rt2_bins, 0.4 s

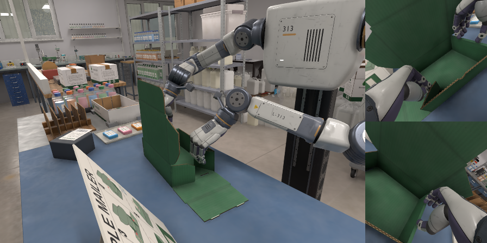R 429 -378 95, 0 -1 -100, 98 -20 0, 47, tips 17 16 124, 21 78 126, 4 78 125, -12 79 122, -27 81 109. L 443 -164 61, -9 -20 -98, -90 43 -1, 0, tips 14 -53 120, 26 -48 125, 3 -49 125, -13 -49 121, -28 -53 109. Base. Camera 933 279 428, -64 -68 -35, -71 70 -5

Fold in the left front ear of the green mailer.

0 128 128 128 128 128 128 138 126 128 129 128 128 127 128 128 128 128 128 128 128 128 128 114 112 127 139 157 133 255 128 127 128 128 128 128 128 128 128 128 129 128 128 129 128 128 128 128
